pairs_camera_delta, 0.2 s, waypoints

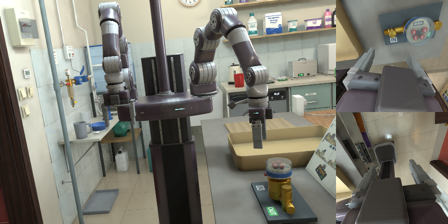R -187 40 1231, 11 97 20, -99 10 7, 94. L 319 98 1087, 11 98 18, -40 21 -89, 93. Base. Camera 1394, -11 -97 -20

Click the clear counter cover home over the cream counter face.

R: position x=+0 y=+0 z=-1 | L: position x=-5 y=-3 z=+13 rotation rx=+0.7 ry=-0.2 rz=+0.2 | base forward=+0 left=+0 turn_left=+0.0
